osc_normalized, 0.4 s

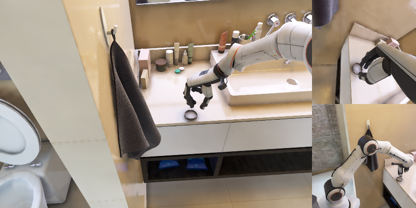R 627 -343 889, -4 -1 -100, 98 21 -4, 23, tips 22 44 176, 33 88 178, 9 88 178, -14 57 94, -30 56 85. Camera 257 294 1572, 52 -52 -68, -74 -68 -4

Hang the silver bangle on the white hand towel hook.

[0.006, 0.001, -0.297, 0.000, 0.000, 0.000, 0.66, 0.000, 0.000, 0.000, 0.000, 0.000, 0.000, 0.000, 0.000, 0.000, 0.000, 0.000, 0.000, 0.000, 0.000, 0.000]
